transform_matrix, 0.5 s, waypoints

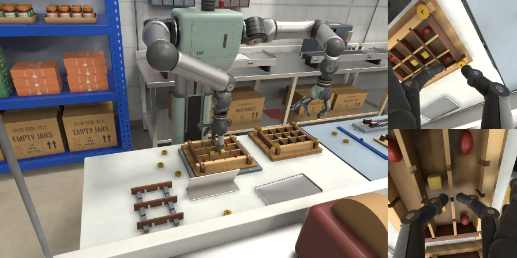R 356 -31 58, -8 1 -100, -100 0 8, 12, tips 0 -15 144, 23 91 138, 0 14 146, -23 92 138. L 378 455 171, 0 0 -100, 62 78 0, 28, tips 0 24 145, 23 -101 131, 0 -22 147, -23 -103 129. Base. Camera 1252 -458 713, -81 29 -50, 31 95 4
right matrix: -0.001 -0.997 -0.077 0.356 -1.000 0.000 0.012 -0.031 -0.012 0.077 -0.997 0.058; gripper: 0.012; thumb: 0.000 -0.015 0.144; index: 0.023 0.091 0.138; middle: 0.000 0.014 0.146; ring: -0.023 0.092 0.138
left matrix: -0.782 0.623 0.000 0.378 0.623 0.782 -0.004 0.455 -0.002 -0.003 -1.000 0.171; gripper: 0.028; thumb: 0.000 0.024 0.145; index: 0.023 -0.101 0.131; middle: 0.000 -0.022 0.147; ring: -0.023 -0.103 0.129
base: 0.000 0.000 0.000

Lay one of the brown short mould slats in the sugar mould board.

right matrix: -0.001 -0.997 -0.077 0.378 -1.000 0.000 0.012 -0.075 -0.012 0.077 -0.997 0.109; gripper: 0.019; thumb: 0.000 -0.019 0.144; index: 0.023 0.102 0.130; middle: 0.000 0.018 0.146; ring: -0.023 0.103 0.129
left matrix: -0.782 0.623 0.000 0.378 0.623 0.782 -0.003 0.455 -0.002 -0.003 -1.000 0.171; thumb: 0.000 0.024 0.144; index: 0.023 -0.103 0.128
